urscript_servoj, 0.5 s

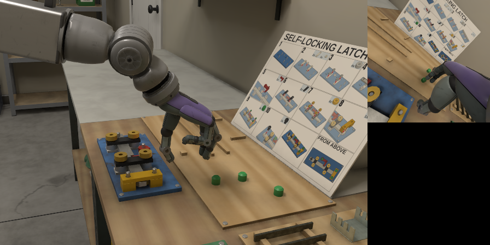R joints -49 79 141 13 -44 -22, 488 564 73, 0 -1 -100, 44 90 -1, 54, tips 15 11 122, 23 80 123, 7 80 123, -9 31 78, -19 32 70. Torso joints 705. Base. Camera 919 89 376, -64 68 -35, 72 69 3
servoj([-0.8492, 1.3716, 0.141, 0.2269, -0.7609, -0.3762])
rq_move(107)
set_thumb([0.015, 0.011, 0.122])
set_index([0.023, 0.080, 0.123])
set_middle([0.007, 0.080, 0.123])
set_ring([-0.009, 0.031, 0.078])
set_little([-0.019, 0.032, 0.070])
set_torso([0.705])
set_base([0.000, 0.000, 0.0000])

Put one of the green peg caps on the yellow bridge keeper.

servoj([-0.8504, 1.3629, 0.181, 0.2295, -0.7454, -0.3788])
rq_move(174)
set_thumb([0.015, 0.025, 0.122])
set_index([0.023, 0.068, 0.123])
set_middle([0.007, 0.068, 0.123])
set_little([-0.018, 0.033, 0.071])
set_base([0.000, 0.000, -0.0002])
